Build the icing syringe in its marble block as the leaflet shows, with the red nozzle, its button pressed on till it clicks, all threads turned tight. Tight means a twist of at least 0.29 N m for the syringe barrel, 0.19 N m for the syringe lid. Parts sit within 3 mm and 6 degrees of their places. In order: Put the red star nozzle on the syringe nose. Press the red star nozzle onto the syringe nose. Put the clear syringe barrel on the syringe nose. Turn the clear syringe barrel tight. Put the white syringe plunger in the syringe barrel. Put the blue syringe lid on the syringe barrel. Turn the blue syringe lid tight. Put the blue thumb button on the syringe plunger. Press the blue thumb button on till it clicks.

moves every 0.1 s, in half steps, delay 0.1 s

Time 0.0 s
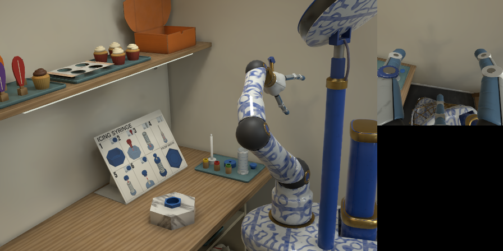C520 R588631681552551568573515433142t500418647i571541647m429541647e543626562

hold
R493506507496496499500t500506500i495497500m505497500
R483516516488488496500t500512500i490494500m510494500
R471532528479478493500i490494500m510494500
R459546540469468491500t500509499i491495499m509495499
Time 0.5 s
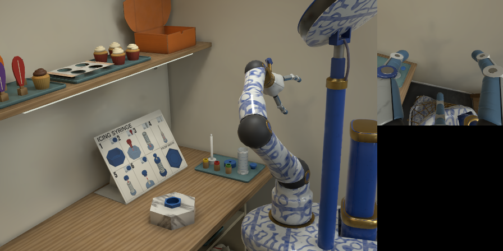C520 R584635684548555568578507438127t500428647i562536647m438536647e546623563

R447558552463456490500t500506500i491495500m509495500
R438566559461446488500t500506500i490495500m510495500
R431572562464440486500t500506500i490494500m510494500
R431574564465438488500t500507500i490494500m510494500
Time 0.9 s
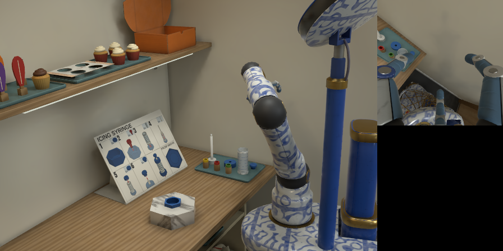C520 R571649696530570565595485472106t500436647i551530647m449530647e559611574

R431574566469434489500t500507500i490494500m510494500
R431574566475430490500t500508500i490494500m510494500
R431574564481430493500t500508500i490494500m510494500
R431576566485428494500t500509500i490494500m510494500
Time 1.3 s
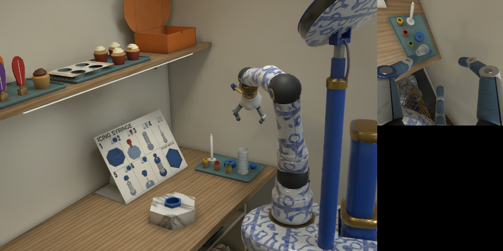C520 R555665709506581559594476523082t500445647i540523647m460523647e573601595

R433576566490430496500t500509500i489494500m511494500
R435574563496430497500t500509500i489494500m511494500
R438574559500432498500t500512500i495497500m505497500
R440572557504436499500t500512500i495497500m505497500
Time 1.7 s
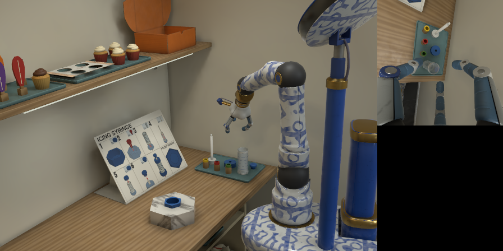C520 R540682722481584551570475567057t500457647i528517647m472517647e580599619

R445570552506442501500t500512500
R452566547508452501500t500502499i494496498m506496498e531526600
R466554533508466503500t500510497i485491494m515491494e532526580
R480538521506480503500t500501500i499500500m501500500
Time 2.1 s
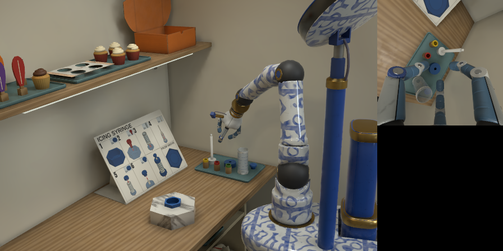C520 R529696732464582545543472586041t500466646i522513645m478513645e585604640

R491522509504490503500t500509499i494497498m506497498
R495512503t500500502i508505503m492505503
R502506502t500500501
hold
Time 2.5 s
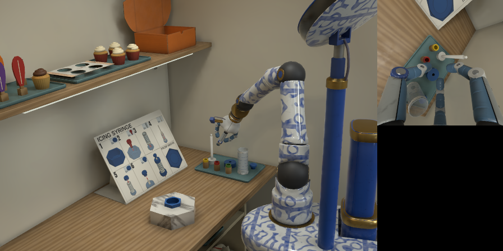C520 R528699733461581544539471587039t500471646i523513646m477513646e586606644

hold
R500500500
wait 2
R494518499
R490538500
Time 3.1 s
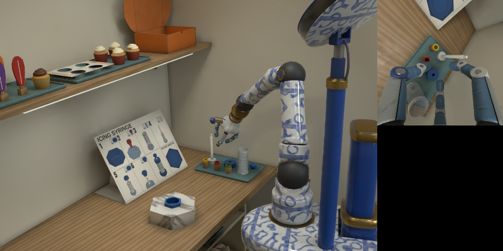C520 R528700733461581545539471587044t500470647i526515647m474515647e586606645

R486554502
R483564503
R485566508
R486562512
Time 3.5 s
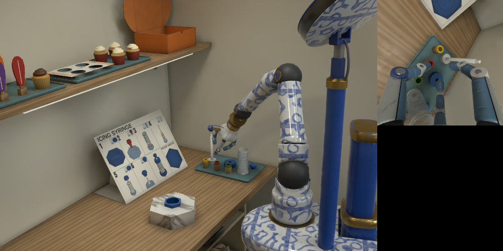C520 R525712733461581544539471587044t500470647i526515647m474515647e583611654

R488552512
R490544511
R494534509
R497524508
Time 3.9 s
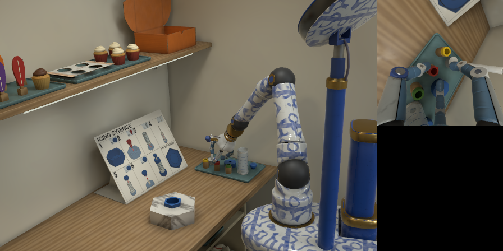C520 R522724736461581544539471587044t500470647i526515647m474515647e580616661

R497512504
hold
hold
hold
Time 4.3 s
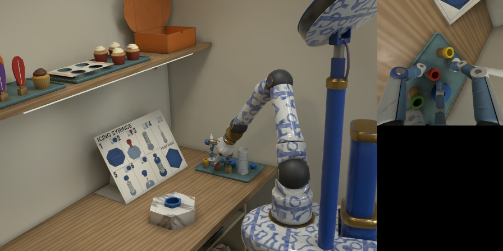C520 R522726737461581544539471587044t500470647i526515647m474515647e579617662

R500500500t500503501m502498501
hold
Rt500504501
Rt500505500m503499501
Rt500506499
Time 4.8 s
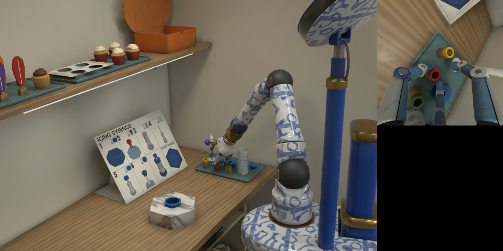C520 R522726737461581544539471587040t500473648i526515647m476513648e579617662

Rt500506499m503499501
Rt500505499
Rt500505499m503498500
Rt500506499m504498500
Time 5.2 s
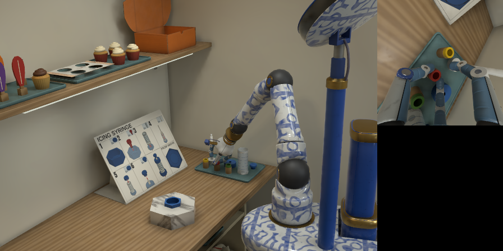C520 R522726737461581544539471587034t500479647i526515647m479512649e579617662

Rt500507498m504498499
Rm504497499
Rm504496499
Rt500503498
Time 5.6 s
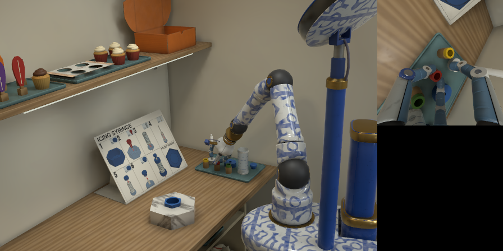C520 R522726737461581544539471587032t500482647i526515647m480513649e579617662

R500498500t500502498
R500484500t500500498
R500470500t500500499
R500458498
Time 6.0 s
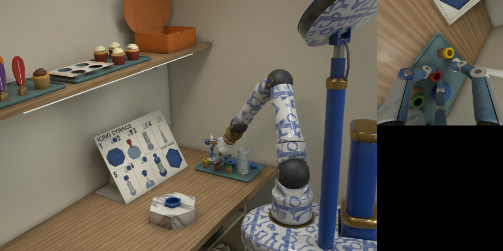C520 R522724737461581544539471587032t500481646i526515647m480512649e580615660

R497456493500496498500
R486462473498490498500
R474466447497482495500
R464472423497476493500
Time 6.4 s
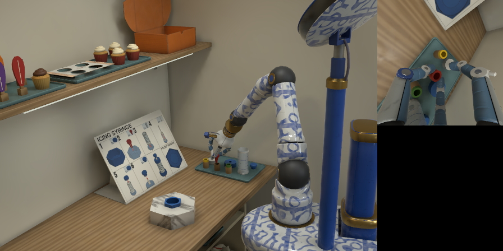C520 R520715732460582542534471589032t500480646i526515647m481512649e581611653

R455478412495472493500
R451482403495468493500
R451486401495466495500
R448488394494462497500
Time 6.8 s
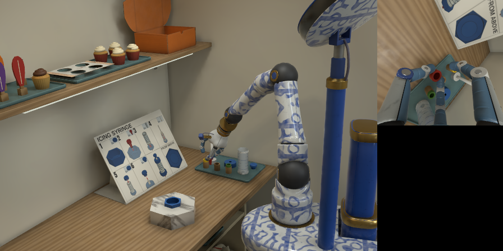C520 R510710713457584531513471595032t500480646i526515647m481512649e581606644

R448488394494462497500e511492480
R448488394496464499500
R446488394496462499500
R446488392496462501500
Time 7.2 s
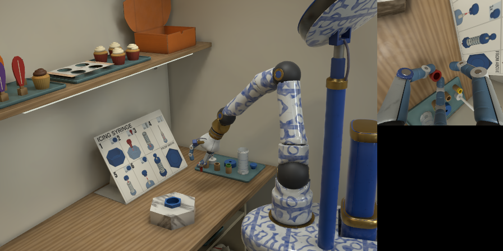C520 R499708689452586517487473595032t500480646i526515647m481512649e581604639

R446488392495462503500
R448490394497464506500
R448492396497462506500
R448494396497464508500
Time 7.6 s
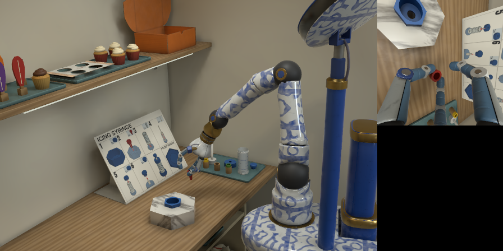C520 R488705666447585503462474589032t500480646i526515647m481512649e580603637

R449496401499466508500
R454502410499470508500
R460508423499474508500
R474514449499482508500
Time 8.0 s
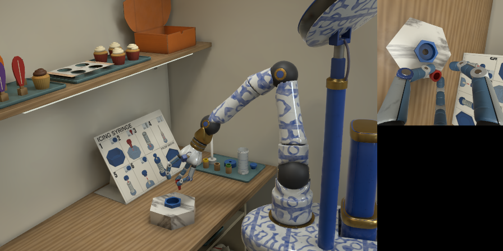C520 R478705645444583490444472578032t500480646i526515647m481512649e577605640

R486516471499490506500
R496512489
R497506495498498500500
R498502498500498500500
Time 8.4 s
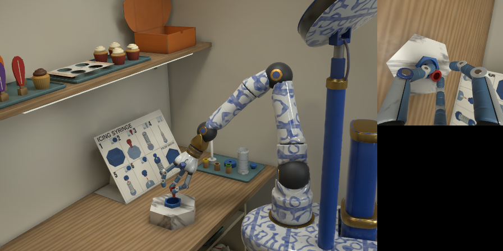C520 R475708639443581486440470574032t500480646i526515647m481512649e575606644

hold
R500500500
hold
hold
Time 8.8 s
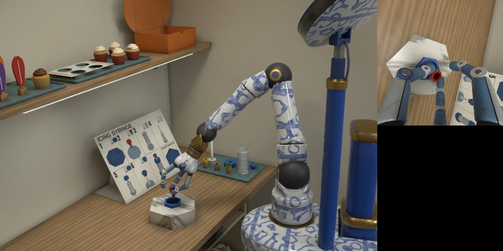C520 R475708639443581485439470574032t500480646i526515647m481512649e574606644

hold
R498504498504500503500
R495508495505500505500
R495512493506500503500
R499516496504500503500
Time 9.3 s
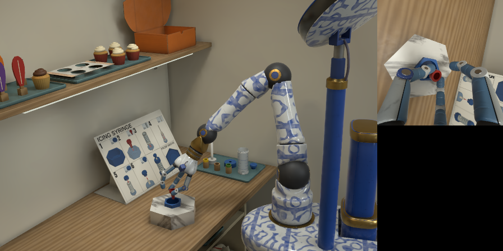C520 R474709638441580487440467573032t500480646i526515647m481512649e573606643

R500516498
R500516500502500500500
R500518500
R500518498
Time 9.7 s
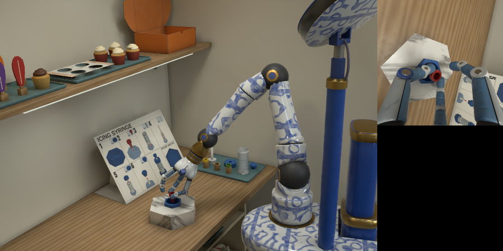C520 R474714638441580489440465572032t500480646i526515647m481512649e571607645

R500518500
R500516500
R500510500
hold
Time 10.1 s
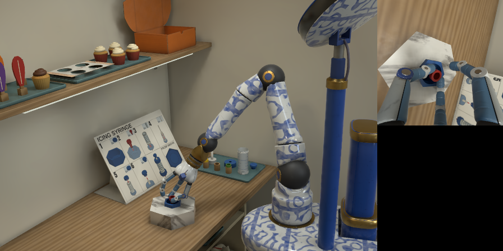C520 R474717638441580489440465572032t500480646i526515647m481512649e568609646

hold
hold
Rt500501500m501498499
R500498500500498500500t500499500m501500500
Ri501501500m499501500
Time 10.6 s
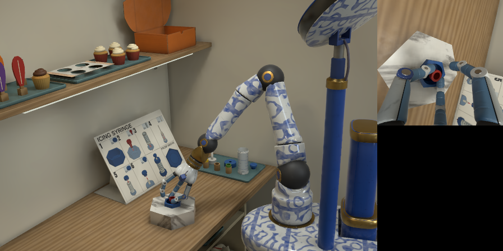C520 R474717638441580489439465572033t500479646i526515647m481513649e569609647

R500500500500498500500t500498500i502501500m498501500
R500500500t500498500i503502500m497501500
Rt500497500i503502500m497501500
Rt500495500i503502500m494503499
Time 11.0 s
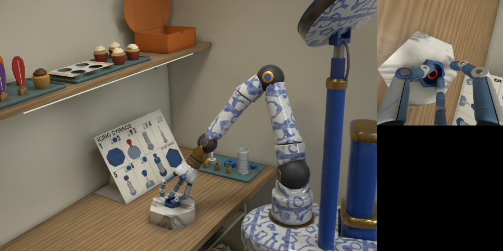C520 R474717638441580488439465571038t500477646i528517647m478514649e569609647

Rt500495500i501500500m495502498
Ri499499500m497501498
R502498502t500495500i499499500m497501498
R509490508502496498500t500489501i504502500m494503499
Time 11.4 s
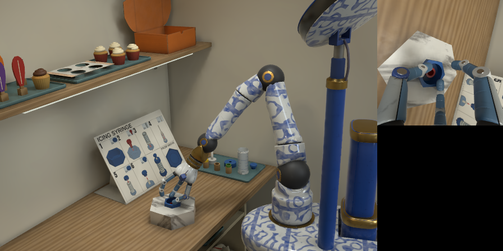C520 R474717638441580488439465571044t500473646i529517647m475515647e569609647

R520480517507492497500t500485501i506504500m492504500
R535476534511484496500t500489500i505503500
R547476550517476493500t500497500i501501500m496502500
R557476564522470489500e558498505
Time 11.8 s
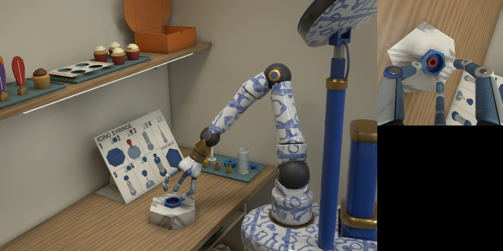C520 R481712645445583489430462561062t500460646i534520647m467519647e577607646

R564476571524464488500e559502509
R568478580524462488500t500501500e559506509
R570480580522460487500e553508511
R572480582523458485500e548512514
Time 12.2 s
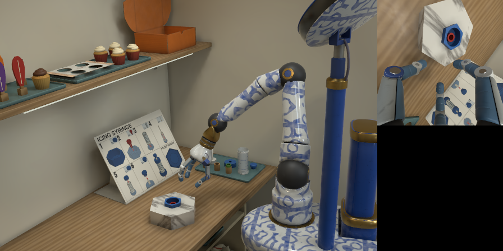C520 R496707662454588491414459532060t500462647i533519647m467519647e590608648

R573480587523456483500
R573482587523454483500
R572482584521454485500
R573480587519454485500
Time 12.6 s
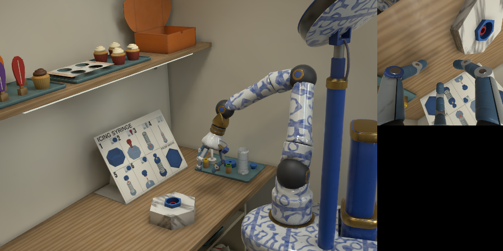C520 R512703680466594493406466496060t500462647i533519647m467519647e600612652

R575480589519452483500
R573482587517452482500
R574482585515452482500
R572484584513452482500
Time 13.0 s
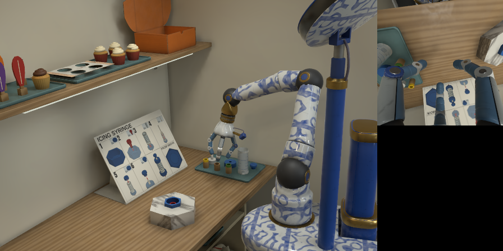C520 R528699699479598495411479459060t500462647i533519647m467519647e606617658

R571486586511452482500
R568488582511454483500e511532534
R565492577509456483500e509532534
R560498570506460485500
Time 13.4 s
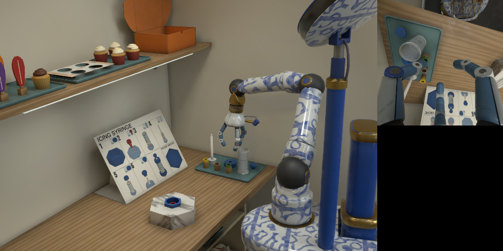C520 R544697716492600498429493430060t500462647i533519647m467519647e609624665

R549506561504466486500
R534512542504478490500
R517516521503488494500
R507512509503494496500
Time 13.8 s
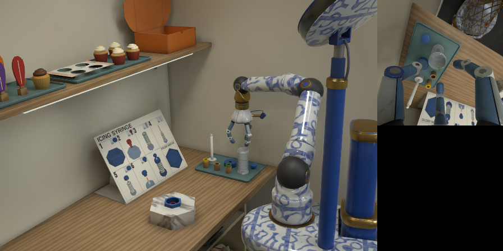C520 R552699726499600499442499419060t500462647i533519647m467519647e609628669

R501506504
hold
R500502502
hold
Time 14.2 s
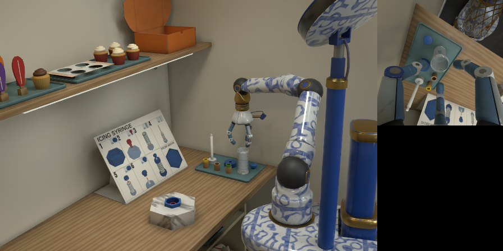C520 R552700726500600500442500418060t500462647i533519647m467519647e609629669

R500500500
hold
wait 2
R500518500
R500538500
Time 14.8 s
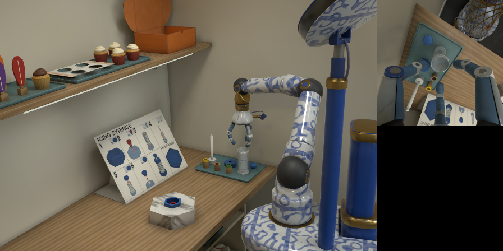C520 R552702726500600500442500418060t500462647i533519647m467519647e609629670

R500548500
R500548498
R500538498e506516511
R500526500e505514509
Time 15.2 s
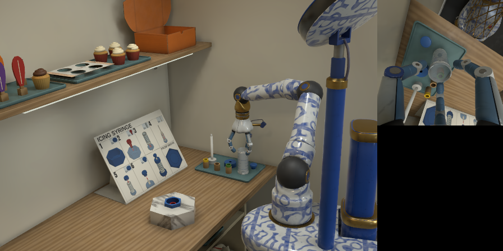C520 R552711726500600500443500418060t500462647i533519647m467519647e610632672

R500512500
R500504500
hold
hold
hold
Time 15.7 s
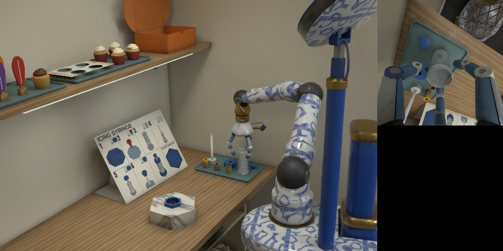C520 R552713726500600500442500418060t500462647i533519647m467519647e610633672

Rt500505500i496497500m505497500
R500500500
Rt500505500i496497500
Rt500505500i495497500m505497500
Rt500505500m504497500
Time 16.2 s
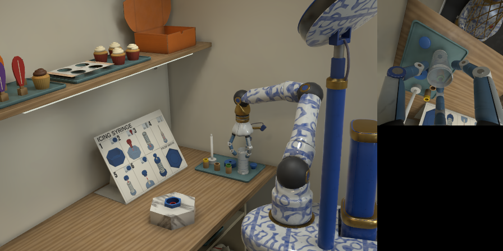C520 R552713726500600500442500418049t500467647i528516647m472516647e610633672

Rt500505500i495498500m504497500
Rt500501500i499500500m502499500
Rt500508497i489493496m511494496
Rt500517493i478487489m522487489
Rt500524489i470482483m530483483
R498492498500498500500
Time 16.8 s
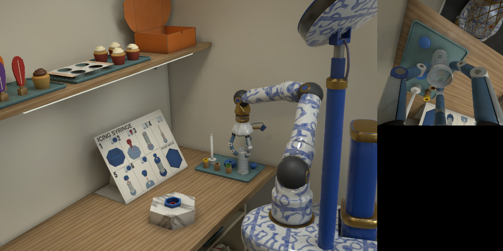C520 R552713726500600500442500418042t500471646i525514646m475514646e610633672

R497478491500496500500i471484484
R490468474500486500500
R478466450500472500500
R469470426500460498500e506476475
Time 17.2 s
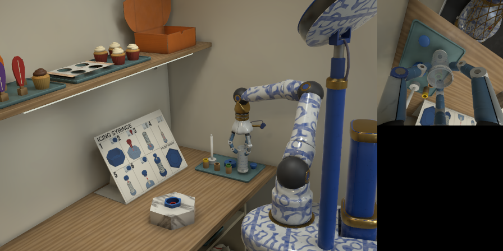C520 R550708722500600500449500414041t500472646i525514646m475514646e611629669

R464474411498454498500e508478475
R459478402498448500500e506480477
R456480398498446500500e503482480
R454482395498444500500
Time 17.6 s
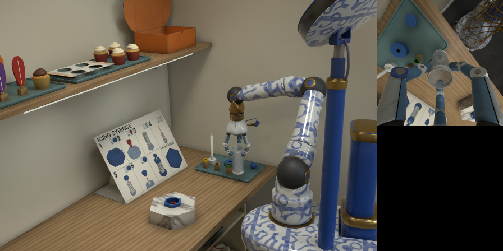C520 R542703703500600501483501402041t500472646i525514646m475514646e612624664

R450482395496440499500
R443482400496440499500
R437482403496440501500
R428480407496438501500
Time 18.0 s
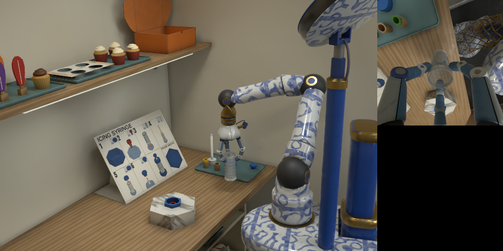C520 R531699681501600501526501404041t500472646i525514646m475514646e607622663

R423480413498438500500
R414480417498436500500
R409480425498438502500
R406480432498438502500
